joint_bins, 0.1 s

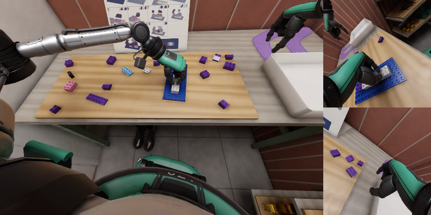R joints 64 40 -30 92 47 -86 17, 626 -254 163, 2 0 -100, 99 15 2, 32, tips 15 14 124, 15 79 125, 6 43 74, -10 40 66, -21 39 60. L joints 90 52 -90 108 106 -49 -37, 462 59 58, 2 -8 -100, -11 99 -8, 0, tips 15 -34 125, 16 -54 124, 6 -44 74, -10 -40 66, -21 -39 59. Torso joints 211. Base. Camera 136 20 422, 47 16 -87, 25 -97 -4

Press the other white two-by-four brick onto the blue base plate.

128 128 128 128 128 128 128 84 128 128 128 128 128 128 128 128 128 128 128 128 128 128 128 128 128 128 128 128 128 128 1 128 128 128 128 128 128 128 128 127 128 129 127 128 128 128 128 128 128 128
